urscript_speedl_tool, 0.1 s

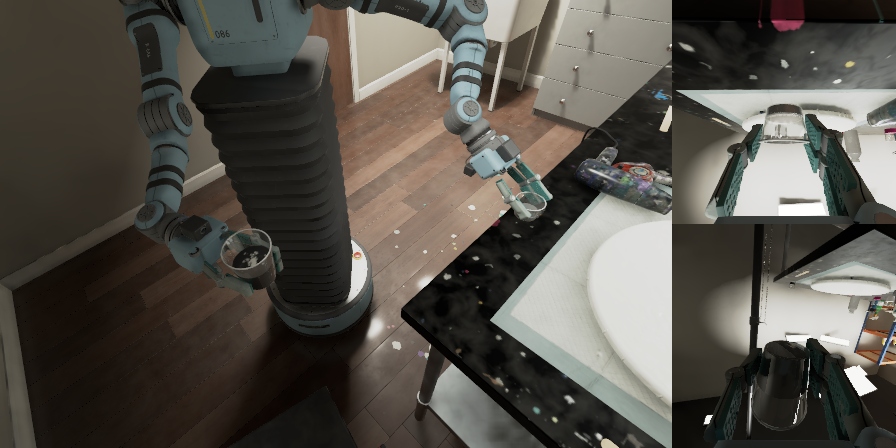R -164 405 286, 86 0 -52, 51 12 85, 54. L 349 532 504, 54 57 -62, 75 0 66, 51. Camera 637, -8 74 67, 99 11 0

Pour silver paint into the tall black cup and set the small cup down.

speedl(in_tool([0.000, 0.000, 0.000, 0.00, 0.00, 0.00]), a=5) # right
rq_move(145) # right
speedl(in_tool([0.134, 0.061, 0.105, -0.13, 0.00, -0.18]), a=5) # left
rq_move(150) # left
